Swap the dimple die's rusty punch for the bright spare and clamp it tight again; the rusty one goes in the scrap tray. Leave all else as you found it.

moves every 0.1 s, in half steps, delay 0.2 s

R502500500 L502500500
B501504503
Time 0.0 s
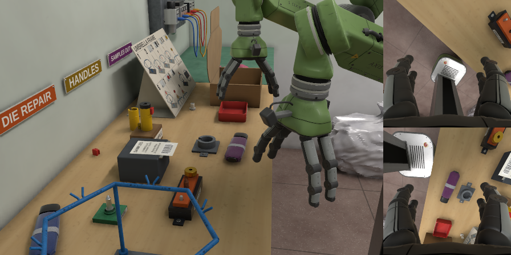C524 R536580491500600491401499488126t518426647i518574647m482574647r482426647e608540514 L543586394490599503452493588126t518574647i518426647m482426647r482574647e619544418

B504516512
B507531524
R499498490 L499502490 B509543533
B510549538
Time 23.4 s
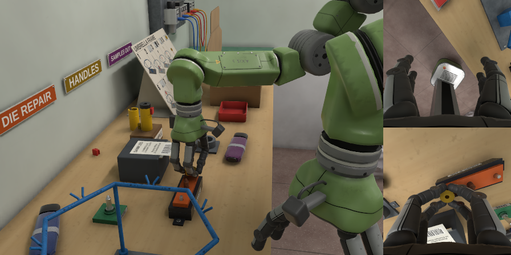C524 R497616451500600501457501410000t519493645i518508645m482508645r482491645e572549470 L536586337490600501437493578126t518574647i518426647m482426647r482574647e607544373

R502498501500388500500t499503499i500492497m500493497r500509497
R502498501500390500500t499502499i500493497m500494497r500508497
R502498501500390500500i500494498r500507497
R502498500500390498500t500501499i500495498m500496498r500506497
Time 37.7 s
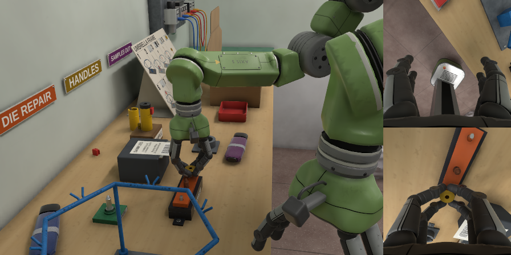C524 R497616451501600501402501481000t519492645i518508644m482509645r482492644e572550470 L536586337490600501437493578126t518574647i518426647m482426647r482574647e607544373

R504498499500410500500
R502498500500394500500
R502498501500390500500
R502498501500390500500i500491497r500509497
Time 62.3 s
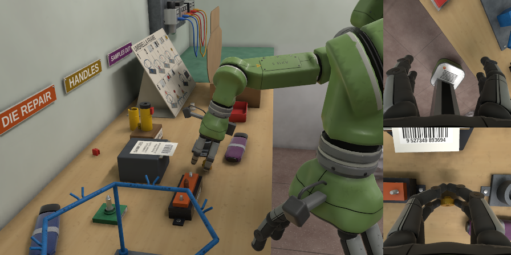C524 R504623474472596504515500599000t519494646i518506646m482521647r482480647e599549477 L536586337490600501437493578126t518574647i518426647m482426647r482574647e607545373

R500504500495500466500t500502499
R498506500496500470500
R498506500496500476500
R500506502497500482500
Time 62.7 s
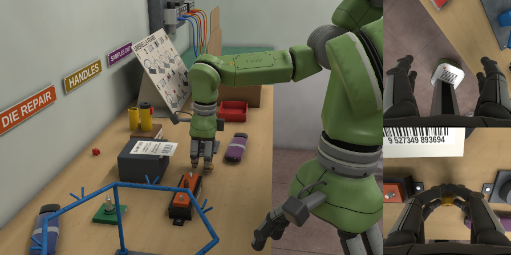C524 R505625474497600500515500599000t519493646i518506646m482521647r482480647e584548476 L536586337490600501437493578126t518574647i518426647m482426647r482574647e607545373

R502504501499500490500
R502502500
R498502500500500502500
R494500501501500504500
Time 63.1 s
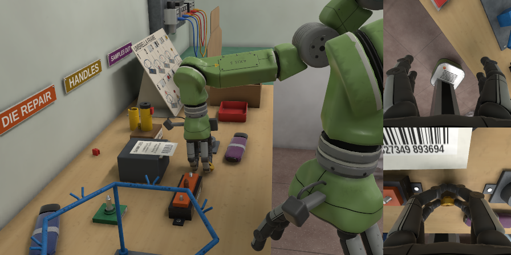C524 R505626474508600499515500599000t519493646i518506646m482521647r482480647e575546476 L536586337490600501437493578126t518574647i518426647m482426647r482574647e607545373

R494500501501500504500
R494500501500500506500
R492500502500500506500
R494502501
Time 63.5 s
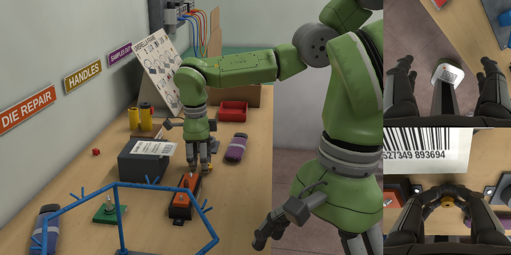C524 R503626474506600499515500599000t519493646i518506646m482521647r482480647e574546476 L536586337490599501437493578126t518574647i518426647m482426647r482574647e607545373

R498500500500500502500
hold
R502500501
hold
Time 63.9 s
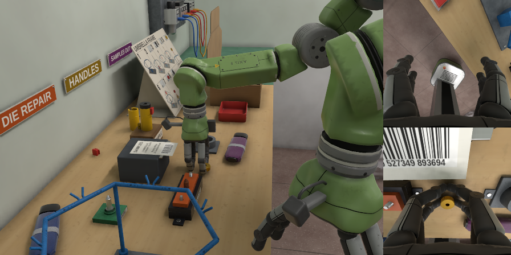C524 R502627474504600499515500599000t519493646i518506646m482521647r482480647e575546476 L536586337490600501437493578126t518574647i518426647m482426647r482574647e607545373

hold
hold
hold
hold
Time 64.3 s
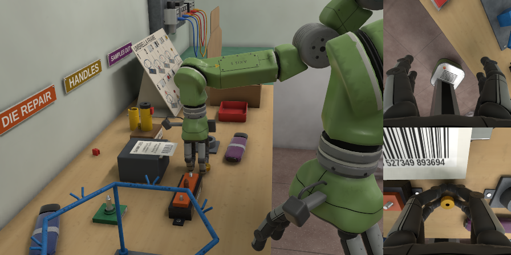C524 R502627474504600499515500599000t519493646i518506646m482521647r482480646e575546476 L536586337490600501437493578126t518574647i518426647m482426647r482574647e607545373

hold
R502502500t500499500i500500499m500495498r500504499
R502500500t500490500i500509500m500500499r500500499
Rt500483501i500518501m500504500r500496500
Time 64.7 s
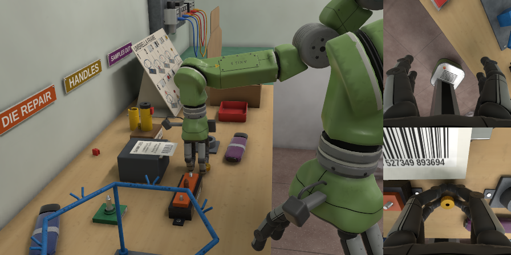C524 R502627474504600499515500599000t519493646i518506646m482521647r482480646e575546476 L536586337490600501437493578126t518574647i518426647m482426647r482574647e607545373

R502496501t500483501i500518501m500504500r500495500
R500490502500500502500m500504500
R500468500t500497500i500505500m500502500
R501442498501502504500
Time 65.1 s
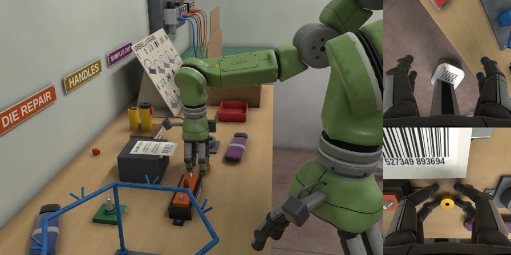C524 R502627474504600499515500599031t519476647i518523647m482524647r482476646e575546476 L536586337490600501437493578126t518574647i518426647m482426647r482574647e607545373

R502420491501510504500
R499414482500524500500
R494440460500552500500
R489474441500578500500
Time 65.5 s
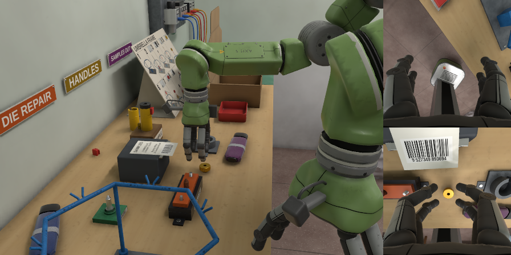C524 R502613473501600500520500598035t519475647i518525647m482526647r482474647e578545476 L536586337490600501437493578126t518574647i518426647m482426647r482574647e607545373

R486494431498588500500
R486498429498590500500
R489498433500586500500
R490498437500582500500
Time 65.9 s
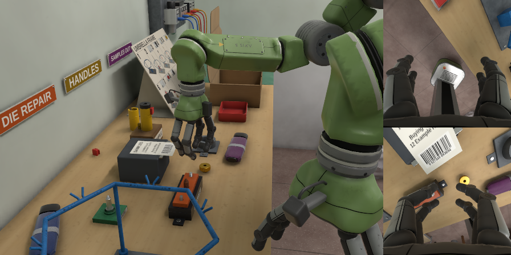C524 R499608460500600499569500572035t519475647i518525647m482526647r482474647e576544474 L536586337490600501437493578126t518574647i518426647m482426647r482574647e607545373

R491498442498576500500
R491498449498570500500
R492500453500564500500
R493504458500556500500
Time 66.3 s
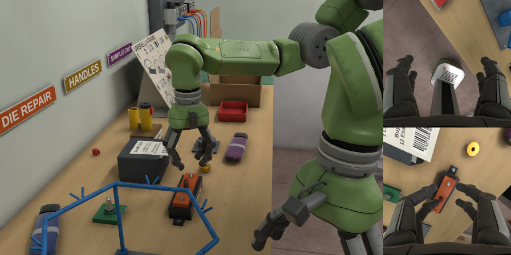C524 R497608448500600500596500527035t519475647i518525647m482526647r482474647e571545469 L536586337490600501437493578126t518574647i518426647m482426647r482574647e607545373

R496520468500542500500
R497536480498528500500
R500540492498514500500
R502536500
